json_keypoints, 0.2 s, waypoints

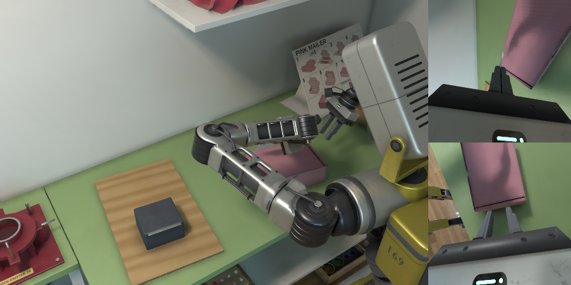R 509 -156 146, 4 50 -87, 100 -5 2, 28. L 488 51 200, 70 -1 -71, -71 2 -70, 0. Base. Camera -439 636 1060, 72 -29 -63, -39 -92 -2
{"right": {"points": [504.0, -215.5, 249.9, 485.0, -154.7, 145.4, 532.9, -157.0, 146.3]}, "left": {"points": [403.5, 53.0, 285.5, 480.9, 51.6, 193.2, 495.2, 51.3, 207.4]}, "base": [0.0, 0.0, 0.000]}

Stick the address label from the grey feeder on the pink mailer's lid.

{"right": {"points": [503.9, -215.3, 249.8, 484.8, -154.4, 145.4, 532.8, -156.7, 146.3]}, "left": {"points": [405.8, 5.0, 275.6, 484.2, 3.2, 184.3, 498.5, 2.9, 198.8]}, "base": [0.5, 0.0, 0.000]}
